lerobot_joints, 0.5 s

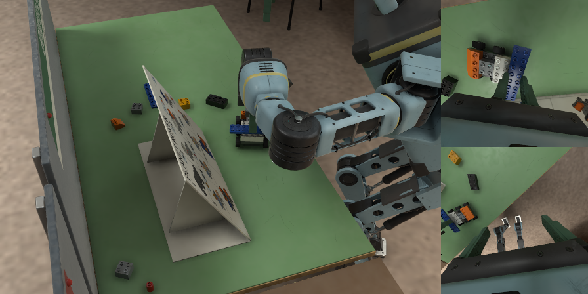R joints 151 36 -90 105 -65 99 -109, 461 -148 265, 0 0 -100, 0 -100 0, 110. L joints 129 46 -95 119 -87 87 82, 451 182 80, 0 -1 -100, -16 99 -1, 25. Torso joints 305. Base. Camera 338 1227 981, 14 -71 -69, -98 -20 1
{"right_j1.pos": 150.8, "right_j2.pos": 36.0, "right_j3.pos": -90.2, "right_j4.pos": 104.7, "right_j5.pos": -64.6, "right_j6.pos": 99.4, "right_j7.pos": -109.3, "right_grip.pos": 100, "left_j1.pos": 129.2, "left_j2.pos": 45.6, "left_j3.pos": -95.1, "left_j4.pos": 119.0, "left_j5.pos": -86.9, "left_j6.pos": 86.9, "left_j7.pos": 82.2, "left_grip.pos": 22, "t1.pos": 305.4, "forward.pos": 0.0, "left.pos": 0.0, "turn_left.pos": 0.0}

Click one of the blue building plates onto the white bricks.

{"right_j1.pos": 150.7, "right_j2.pos": 35.9, "right_j3.pos": -90.3, "right_j4.pos": 104.5, "right_j5.pos": -64.6, "right_j6.pos": 99.4, "right_j7.pos": -109.4, "right_grip.pos": 100, "left_j1.pos": 127.9, "left_j2.pos": 45.7, "left_j3.pos": -95.8, "left_j4.pos": 118.9, "left_j5.pos": -88.6, "left_j6.pos": 85.9, "left_j7.pos": 82.1, "left_grip.pos": 0, "t1.pos": 305.4, "forward.pos": 0.0, "left.pos": 0.0, "turn_left.pos": 0.0}
